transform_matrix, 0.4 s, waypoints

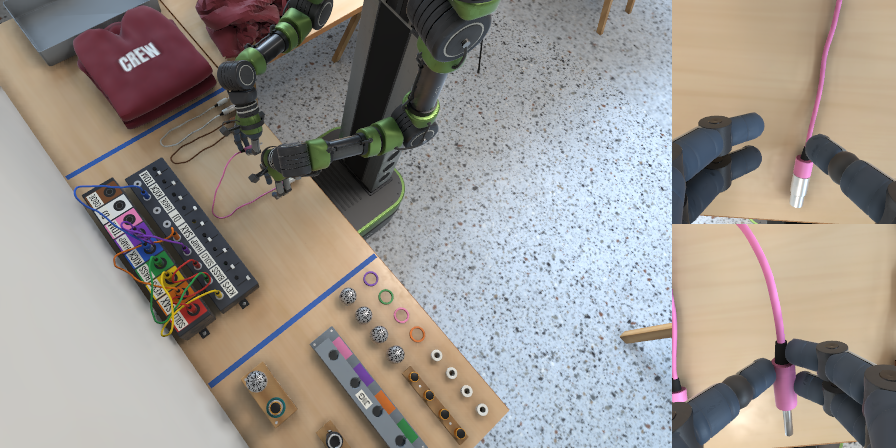R 395 -63 851, 20 -1 -98, -1 -100 0, 7, tips 0 -13 144, 12 9 146, -12 12 146. L 402 83 845, 12 3 -99, -3 -100 -4, 26, tips 0 22 146, 12 -21 146, -12 -21 147. Base. Camera 693 557 2020, -29 -22 -93, -77 63 9
right matrix: 0.980 -0.011 0.198 0.395 -0.010 -1.000 -0.006 -0.063 0.198 0.004 -0.980 0.851; gripper: 0.007; thumb: 0.000 -0.013 0.144; index: 0.012 0.009 0.146; middle: -0.012 0.012 0.146
left matrix: 0.992 -0.030 0.122 0.402 -0.034 -0.999 0.032 0.083 0.121 -0.036 -0.992 0.845; gripper: 0.026; thumb: 0.000 0.022 0.146; index: 0.012 -0.021 0.146; middle: -0.012 -0.021 0.147
base: 0.000 0.000 0.000

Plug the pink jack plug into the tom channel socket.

right matrix: 0.962 -0.012 0.273 0.410 -0.009 -1.000 -0.012 -0.086 0.274 0.009 -0.962 0.865; gripper: 0.000; thumb: 0.000 0.004 0.136; index: 0.012 -0.005 0.139; middle: -0.012 -0.003 0.139
left matrix: 0.991 -0.015 -0.131 0.357 -0.009 -0.999 0.039 0.049 -0.132 -0.038 -0.991 0.813; index: 0.012 -0.020 0.146; middle: -0.012 -0.021 0.146
base: 0.000 0.001 0.000
